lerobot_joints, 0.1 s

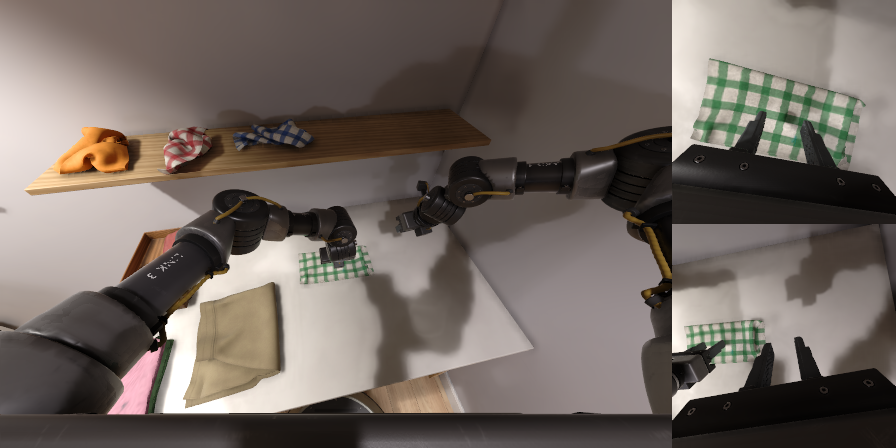R joints 97 35 -117 106 -48 -23 -41, 599 -219 990, 45 13 -88, 28 -96 0, 30. L joints 74 -6 -113 66 -62 -31 -7, 583 4 837, 41 8 -91, 18 -98 0, 49. Torso joints 833. Base. Head 0 48. Camera 129 0 1527, 67 0 -74, 0 -100 0
{"right_j1.pos": 96.8, "right_j2.pos": 35.4, "right_j3.pos": -117.3, "right_j4.pos": 106.1, "right_j5.pos": -48.0, "right_j6.pos": -23.1, "right_j7.pos": -40.9, "right_grip.pos": 27, "left_j1.pos": 74.2, "left_j2.pos": -6.4, "left_j3.pos": -112.8, "left_j4.pos": 65.6, "left_j5.pos": -62.0, "left_j6.pos": -30.6, "left_j7.pos": -6.7, "left_grip.pos": 44, "t1.pos": 832.9, "forward.pos": 0.0, "left.pos": 0.0, "turn_left.pos": 0.0, "pan.pos": -0.1, "tilt.pos": 47.9}

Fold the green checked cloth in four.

{"right_j1.pos": 96.8, "right_j2.pos": 35.4, "right_j3.pos": -117.3, "right_j4.pos": 106.1, "right_j5.pos": -48.0, "right_j6.pos": -23.1, "right_j7.pos": -40.9, "right_grip.pos": 27, "left_j1.pos": 72.6, "left_j2.pos": -6.5, "left_j3.pos": -114.2, "left_j4.pos": 63.3, "left_j5.pos": -58.8, "left_j6.pos": -30.3, "left_j7.pos": -9.8, "left_grip.pos": 44, "t1.pos": 832.9, "forward.pos": 0.0, "left.pos": 0.0, "turn_left.pos": 0.0, "pan.pos": -0.2, "tilt.pos": 48.0}
